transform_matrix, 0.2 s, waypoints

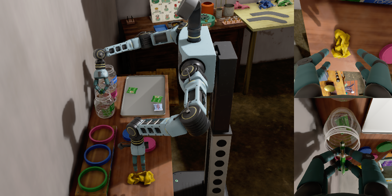R 578 -134 175, -2 45 -89, -100 -2 1, 1, tips 19 -9 130, 19 8 129, -19 9 130, -19 -9 129. L 334 384 115, 0 0 -100, 6 -100 0, 66, tips 19 41 131, 19 -41 131, -19 -41 131, -19 41 131. Base. Camera 204 1459 1272, 6 -81 -59, -100 -3 -6
right matrix: 0.015 -1.000 -0.015 0.578 -0.891 -0.020 0.454 -0.134 -0.454 0.007 -0.891 0.175; gripper: 0.001; thumb: 0.019 -0.009 0.130; index: 0.019 0.008 0.129; middle: -0.019 0.009 0.130; ring: -0.019 -0.009 0.129
left matrix: 0.998 0.063 0.000 0.334 0.063 -0.998 0.004 0.384 0.000 -0.004 -1.000 0.115; gripper: 0.066; thumb: 0.019 0.041 0.131; index: 0.019 -0.041 0.131; middle: -0.019 -0.041 0.131; ring: -0.019 0.041 0.131
base: 0.000 0.000 0.000

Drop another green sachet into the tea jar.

right matrix: 0.014 -1.000 -0.009 0.579 -0.892 -0.017 0.453 -0.135 -0.453 0.002 -0.892 0.166; gripper: 0.000; thumb: 0.019 -0.004 0.128; index: 0.019 0.002 0.127; middle: -0.019 0.002 0.127; ring: -0.019 -0.001 0.126
left matrix: 0.998 0.063 0.000 0.334 0.063 -0.998 0.005 0.383 0.000 -0.005 -1.000 0.115; gripper: 0.067; middle: -0.019 -0.042 0.131
